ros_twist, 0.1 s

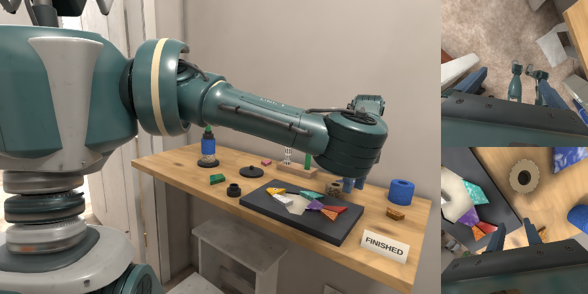R 207 -654 67, 0 1 -100, 54 -84 -1, 39. L 340 220 172, 0 0 -100, 4 -100 0, 110. Base. Camera -443 -354 357, 96 8 -28, 9 -100 1

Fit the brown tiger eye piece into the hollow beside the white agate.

right_twist: {linear: {x: -0.064, y: -0.200, z: -0.018}, angular: {x: 0.05, y: 0.00, z: -0.14}}
right_gripper: {position: 0.039}
left_twist: {linear: {x: 0.000, y: 0.000, z: 0.000}, angular: {x: 0.00, y: 0.00, z: 0.00}}
left_gripper: {position: 0.110}
cmd_vel: {linear: {x: 0.000, y: 0.000}, angular: {z: 0.00}}
